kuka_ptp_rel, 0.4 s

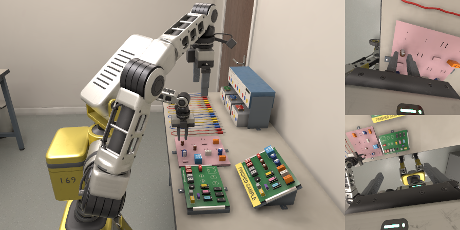R joints 160 -12 -130 49 -8 109 -132, 337 52 476, 0 0 -100, 0 -100 0, 110. L joints 86 88 -96 109 87 -81 -72, 352 439 44, 0 0 -100, 100 -5 0, 24. Torso joints 415. Base. Camera 149 -753 793, 11 88 -46, 99 -12 1

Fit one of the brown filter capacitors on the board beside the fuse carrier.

R: PTP_REL {A1 -0.03, A2 -0.04, A3 0.00, A4 -0.06, A5 -0.01, A6 0.03, A7 0.00}
L: PTP_REL {A1 -1.06, A2 -0.32, A3 -0.67, A4 -0.40, A5 -0.54, A6 1.64, A7 0.03}
